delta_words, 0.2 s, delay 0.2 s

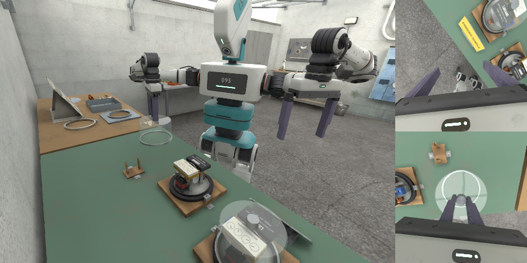R -197 307 836, 0 100 1, -43 -1 90, 29. L 329 229 514, 0 100 0, -98 0 -19, 128. Base. Camera 1363, 1 41 91, 100 -3 0

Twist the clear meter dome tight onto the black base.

R right 60 up 43 near 83 tipnear 1 ccw 1 close 10 L right 0 tipaway 0 B500500500
